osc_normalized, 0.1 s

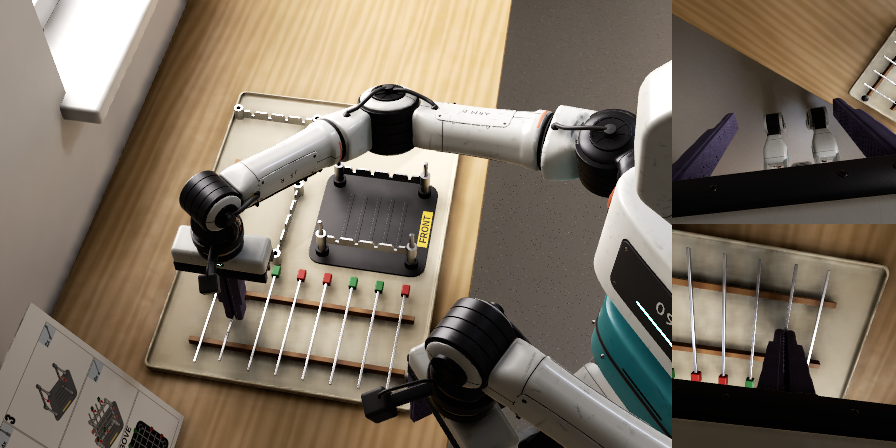R 543 -408 33, 0 0 -100, 79 -61 0, 3. L 441 24 263, 0 0 -100, 0 -100 0, 128. Camera 704 362 1260, -24 -55 -80, -90 44 -4

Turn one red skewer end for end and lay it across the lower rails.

[-0.003, 0.001, 0.082, 0.000, 0.000, 0.000, 1.00, 0.000, 0.000, 0.000, 0.000, 0.000, 0.000, -1.00]
